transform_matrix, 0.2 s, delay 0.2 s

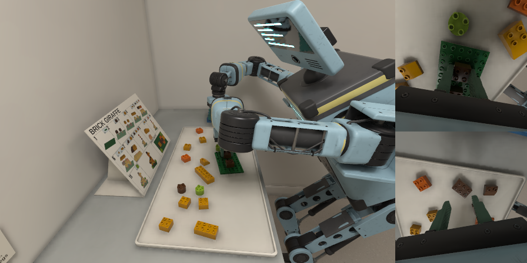R 477 -281 96, 1 0 -100, -93 -37 -1, 44. L 431 -28 34, -1 -1 -100, -98 -19 1, 30. Base. Camera 441 766 531, 13 -89 -44, -99 -12 -5
right matrix: 0.371 -0.929 0.007 0.477 -0.929 -0.371 -0.002 -0.281 0.004 -0.006 -1.000 0.096; gripper: 0.044
left matrix: 0.190 -0.982 -0.008 0.431 -0.982 -0.190 -0.012 -0.028 0.010 0.010 -1.000 0.034; gripper: 0.030
base: 0.000 0.000 0.000

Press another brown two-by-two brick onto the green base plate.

right matrix: 0.371 -0.929 0.006 0.477 -0.929 -0.371 -0.002 -0.281 0.004 -0.005 -1.000 0.095
left matrix: 0.190 -0.982 -0.012 0.431 -0.982 -0.190 -0.009 -0.028 0.007 0.014 -1.000 0.020; gripper: 0.020
